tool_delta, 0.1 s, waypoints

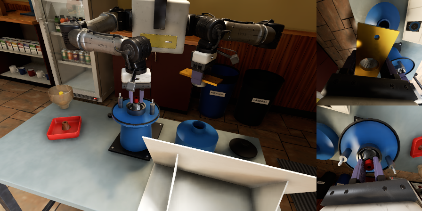R -58 337 568, 0 100 0, -99 0 -14, 23. L 179 277 640, 0 100 0, -61 0 -79, 58. Camera 552, 3 54 84, 100 -6 0

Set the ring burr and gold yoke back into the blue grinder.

R501500500500500580490 L500501498500500499489
